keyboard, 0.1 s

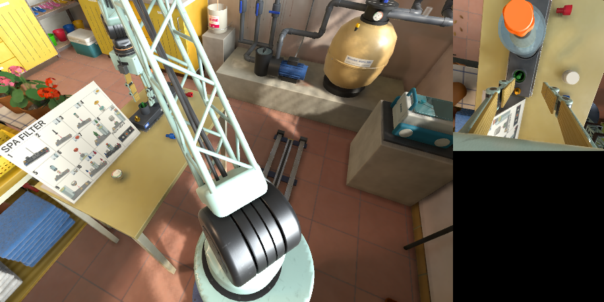R -410 672 870, -1 100 1, 94 1 -35, 76. Base. Camera 1623, 0 78 63, 100 0 0

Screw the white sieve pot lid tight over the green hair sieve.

> d14 f3 s10 q8 z4
